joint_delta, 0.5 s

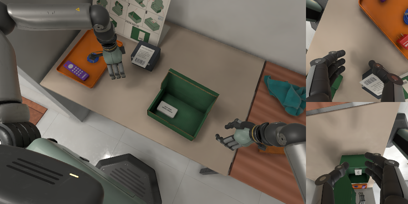R joints 112 63 -120 105 -61 25 -47, 506 -281 126, 0 41 -91, -100 -3 -1, 39, tips 0 -29 145, 23 27 146, 0 27 146, -23 27 147. L joints 112 49 -119 103 -71 18 5, 516 267 121, -6 -13 -99, 74 66 -13, 58, tips 0 39 145, 23 -37 146, 0 -37 147, -23 -38 147. Torso joints 681. Base. Camera 186 -109 942, 32 17 -93, 53 -85 2

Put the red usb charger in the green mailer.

R501500500500499500500499t500500500i500500500m500500500r500500500 L478533489304489567596500t500500500i500500500m500500500r500500500 B500500500
